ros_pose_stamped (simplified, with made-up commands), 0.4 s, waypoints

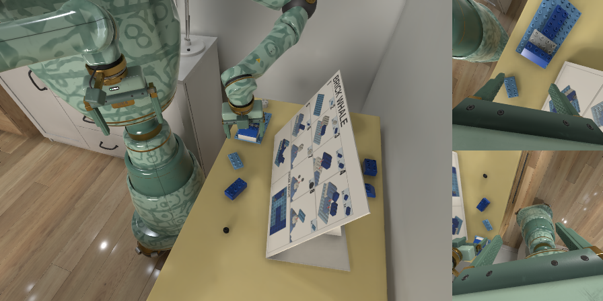R 283 35 273, 0 0 -100, 0 -100 0, 110. L 209 319 81, -12 10 -99, 30 95 6, 92. Base. Camera 766 149 646, -66 13 -74, 26 96 -7
right_pose: {position: {x: 0.2829, y: 0.0347, z: 0.2725}, orientation: {x: 1.000, y: 0.000, z: 0.000, w: 0.000}}
right_gripper: {position: 0.1100}
left_pose: {position: {x: 0.2094, y: 0.3193, z: 0.0813}, orientation: {x: -0.151, y: -0.985, z: -0.039, w: 0.069}}
left_gripper: {position: 0.0918}
base: {forward: 0.0000, left: 0.0000, turn_left: 0.000}

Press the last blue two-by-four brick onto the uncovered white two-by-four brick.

right_pose: {position: {x: 0.2831, y: 0.0347, z: 0.2724}, orientation: {x: 1.000, y: 0.000, z: 0.000, w: 0.000}}
left_pose: {position: {x: 0.2977, y: 0.2697, z: 0.0798}, orientation: {x: 0.116, y: -0.993, z: -0.019, w: 0.026}}
